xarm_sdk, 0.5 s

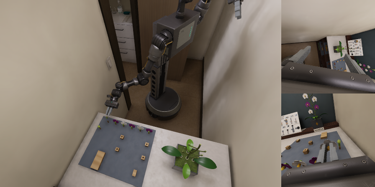R 39 -863 115, 47 -87 -15, -88 -48 1, 11. L 458 -58 731, 56 -31 -77, 8 -90 43, 110. Base. Camera 656 -997 1096, -46 39 -80, 70 71 -6
right.set_servo_cartesian([39.0, -863.4, 115.0, 177.6, -81.6, -58.9])
right.set_gripper_position(85)
left.set_servo_cartesian([458.3, -57.7, 731.2, 150.9, -28.4, 20.2])
left.set_gripper_position(850)
base.move(0.0, 0.0, 0.0)

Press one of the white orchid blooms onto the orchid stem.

right.set_servo_cartesian([139.9, -827.6, 157.1, 177.5, -82.5, -57.0])
right.set_gripper_position(0)
left.set_servo_cartesian([458.7, -57.6, 731.1, 150.9, -28.4, 20.2])
